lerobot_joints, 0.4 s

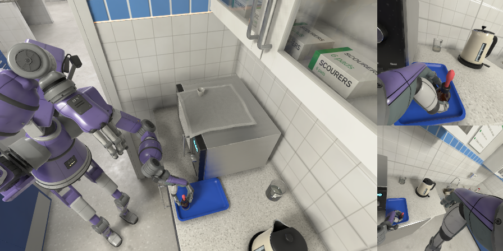R joints 160 12 -80 71 -81 106 -118, 420 18 1457, 0 0 -100, 100 0 0, 96, tips 15 -12 123, 21 106 124, 4 106 125, -13 107 122. L joints 46 37 -42 112 -1 -72 116, 567 153 945, 55 -44 -71, -63 -78 0, 34, tips 16 -23 124, 21 -72 126, 4 -72 125, -12 -66 122. Torso joints 480. Camera 774 -155 1857, -35 59 -73, 86 51 0
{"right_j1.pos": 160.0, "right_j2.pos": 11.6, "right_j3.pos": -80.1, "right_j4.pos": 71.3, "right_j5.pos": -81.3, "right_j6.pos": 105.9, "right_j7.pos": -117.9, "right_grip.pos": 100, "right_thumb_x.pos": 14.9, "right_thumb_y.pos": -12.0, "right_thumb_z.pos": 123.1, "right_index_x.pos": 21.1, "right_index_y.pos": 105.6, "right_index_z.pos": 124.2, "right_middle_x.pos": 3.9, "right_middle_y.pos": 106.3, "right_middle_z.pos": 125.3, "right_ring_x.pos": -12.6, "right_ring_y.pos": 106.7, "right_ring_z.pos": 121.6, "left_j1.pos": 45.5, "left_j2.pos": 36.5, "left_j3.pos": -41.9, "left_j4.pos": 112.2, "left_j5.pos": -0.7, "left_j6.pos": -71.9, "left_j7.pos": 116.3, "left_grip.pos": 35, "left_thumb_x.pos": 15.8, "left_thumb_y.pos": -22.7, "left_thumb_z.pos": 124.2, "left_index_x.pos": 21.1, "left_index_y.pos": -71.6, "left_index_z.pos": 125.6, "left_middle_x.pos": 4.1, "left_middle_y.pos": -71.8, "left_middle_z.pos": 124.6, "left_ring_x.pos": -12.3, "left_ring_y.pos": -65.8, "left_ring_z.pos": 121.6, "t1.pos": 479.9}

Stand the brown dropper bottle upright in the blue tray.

{"right_j1.pos": 160.0, "right_j2.pos": 11.6, "right_j3.pos": -80.2, "right_j4.pos": 71.2, "right_j5.pos": -81.3, "right_j6.pos": 105.8, "right_j7.pos": -118.0, "right_grip.pos": 100, "right_thumb_x.pos": 14.9, "right_thumb_y.pos": -12.0, "right_thumb_z.pos": 123.1, "right_index_x.pos": 21.1, "right_index_y.pos": 105.6, "right_index_z.pos": 124.3, "right_middle_x.pos": 3.9, "right_middle_y.pos": 106.3, "right_middle_z.pos": 125.3, "right_ring_x.pos": -12.6, "right_ring_y.pos": 106.7, "right_ring_z.pos": 121.6, "left_j1.pos": 45.4, "left_j2.pos": 36.3, "left_j3.pos": -41.7, "left_j4.pos": 111.8, "left_j5.pos": -0.9, "left_j6.pos": -71.5, "left_j7.pos": 116.2, "left_grip.pos": 20, "left_thumb_x.pos": 17.0, "left_thumb_y.pos": -39.7, "left_thumb_z.pos": 120.2, "left_index_x.pos": 20.5, "left_index_y.pos": -57.0, "left_index_z.pos": 121.9, "left_middle_x.pos": 4.2, "left_middle_y.pos": -69.1, "left_middle_z.pos": 123.8, "left_ring_x.pos": -12.3, "left_ring_y.pos": -65.8, "left_ring_z.pos": 121.7, "t1.pos": 479.9}
